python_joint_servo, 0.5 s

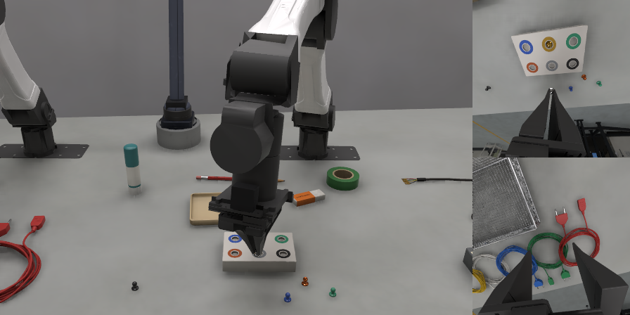R joints 0 29 70 85 88 1, 398 -296 116, -7 3 -100, 2 100 3, 75. L joints 18 35 72 61 90 -1, 472 169 60, 20 -7 -98, 32 95 0, 6. Camera 1019 147 474, -89 -1 -45, -2 100 0
right.servo_j([-0.006, 0.502, 1.228, 1.481, 1.537, 0.016])
right.gripper.move(0.075)
left.servo_j([0.308, 0.610, 1.255, 1.060, 1.567, -0.016])
left.gripper.move(0.006)

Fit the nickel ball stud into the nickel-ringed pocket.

left.servo_j([0.315, 0.398, 1.634, 0.795, 1.567, -0.015])
left.gripper.move(0.003)
